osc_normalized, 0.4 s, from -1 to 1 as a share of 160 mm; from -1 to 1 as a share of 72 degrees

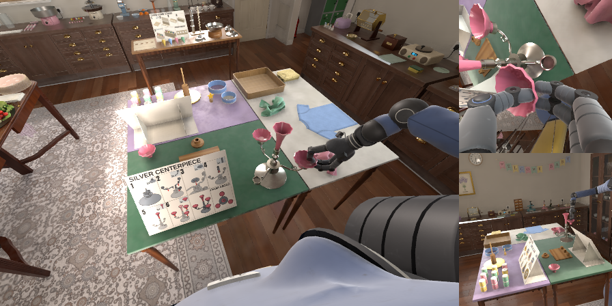R 440 -598 212, 33 39 -86, -56 -65 -51, 0, tips 0 -12 158, 15 6 160, -15 7 159. Base. Head -24 49. Camera 120 -68 881, 60 -25 -76, -41 -91 -2

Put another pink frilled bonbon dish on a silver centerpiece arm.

[-0.029, -0.110, -0.148, -0.001, -0.002, -0.008, 1.00, 0.000, 0.000, 0.000, 0.000, 0.000, 0.000, 0.000, 0.000, 0.000, 0.000, 0.000, 0.000, 0.000, 0.000]
